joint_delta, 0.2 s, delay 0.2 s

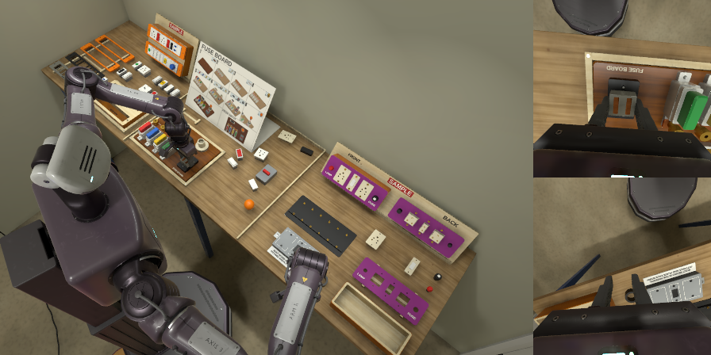R joints 101 71 -112 111 -78 -1 -51, 416 -341 131, 0 0 -100, 0 100 0, 32. L joints 85 77 -110 111 -66 -11 137, 372 362 44, 1 0 -100, -25 97 0, 41. Torso joints 809. Base. Camera 167 -528 1270, 30 44 -85, 84 -55 0

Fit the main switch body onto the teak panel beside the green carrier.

R499500500500501500500500 L500499501494499508497515 B500500500
